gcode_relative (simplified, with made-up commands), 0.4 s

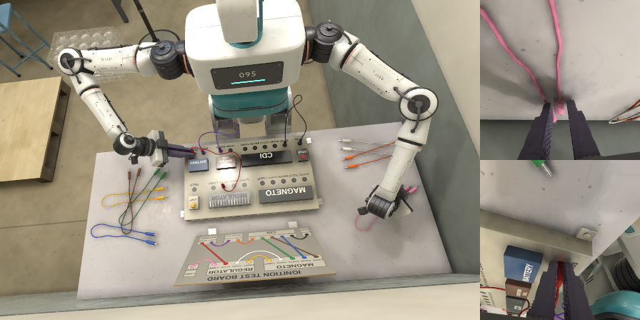R 221 -258 49, -12 66 -74, -98 -19 -1, 10. L 438 527 19, -30 66 -69, -91 -42 0, 21. Base. Camera 653 -1 1017, -37 -6 -93, 6 99 -9

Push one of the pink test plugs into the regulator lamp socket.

T1 G91 G1 X0.0 Y0.0 Z0.0 A0.0 B0.0 C0.0 S0.0
T2 G91 G1 X-1.4 Y2.4 Z0.0 A0.1 B-0.2 C0.0 S0.4
